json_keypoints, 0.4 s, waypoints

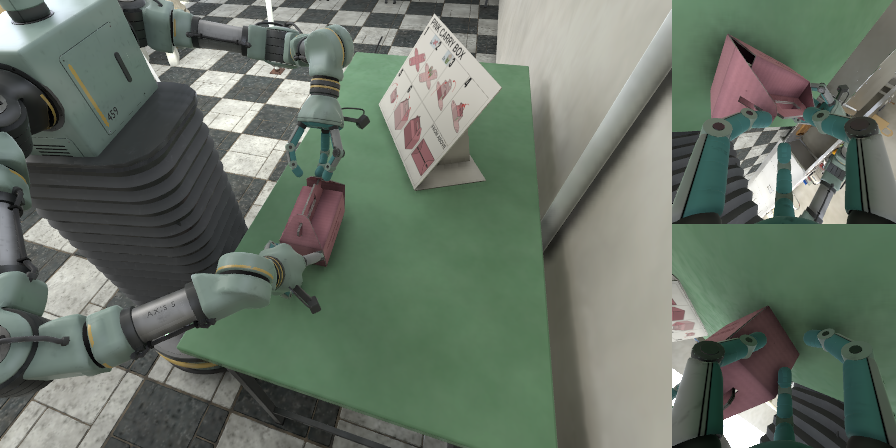R 498 -224 841, 10 65 -76, -92 -23 -33, 50, tips 0 -31 146, 30 17 147, -29 18 146. L 523 -78 965, -9 -63 -77, 80 -51 32, 45, tips 0 33 146, 21 -12 144, -29 -16 146. Base. Camera 657 -609 1438, -12 64 -76, 99 12 -6
{"right": {"points": [485.4, -301.9, 931.5, 530.2, -216.2, 852.3, 465.7, -232.5, 829.4], "thumb": [0.0, -31.1, 145.6], "index": [29.7, 16.9, 146.8], "middle": [-29.1, 18.2, 146.4]}, "left": {"points": [533.7, -1.4, 1056.8, 548.3, -94.0, 975.2, 496.8, -61.1, 954.3], "thumb": [0.0, 33.4, 146.1], "index": [21.0, -12.0, 143.7], "middle": [-28.9, -16.4, 146.4]}, "base": [0.0, 0.0, 0.000]}

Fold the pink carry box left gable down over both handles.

{"right": {"points": [486.5, -293.1, 930.8, 537.7, -205.1, 854.5, 460.5, -224.9, 826.6], "thumb": [0.0, -43.2, 148.6], "index": [30.2, 17.1, 146.5], "middle": [-39.3, 16.8, 148.2]}, "left": {"points": [531.4, -8.9, 1048.2, 546.3, -104.0, 968.7, 491.9, -69.3, 946.4], "thumb": [0.0, 33.5, 146.1], "index": [25.8, -14.6, 147.8], "middle": [-29.3, -16.4, 146.6]}}
